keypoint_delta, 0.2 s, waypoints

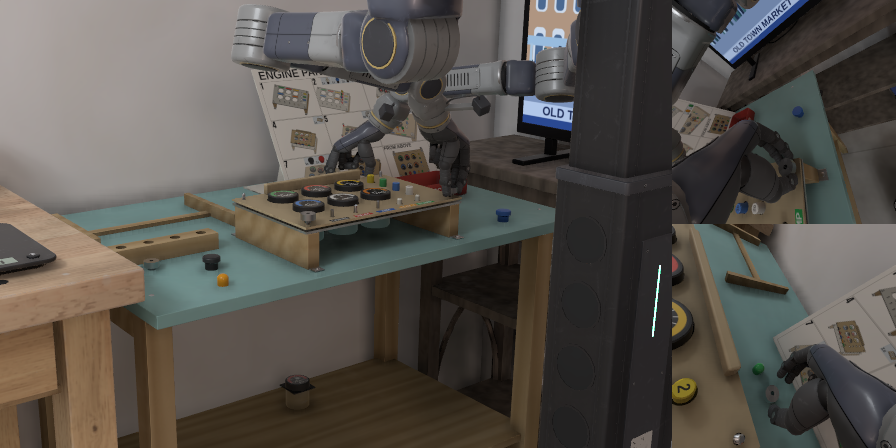R 35 459 1901, 0 100 0, -97 0 23, 38, tips 15 20 124, 24 74 126, 6 73 125, -10 40 66, -22 39 60. L 214 408 1684, -2 100 0, -53 -1 -85, 17, tips 16 -30 125, 23 -62 125, 6 -63 125, -10 -43 56, -22 -41 51. Base. Camera 500, 0 27 96, 100 -1 0

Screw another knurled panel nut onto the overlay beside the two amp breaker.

R500500500501500500501500500t500500500i500500500m500500501r500500500l500500500 L500500500503501517497501484t499488497i499505499m500507498r500500500l501500500
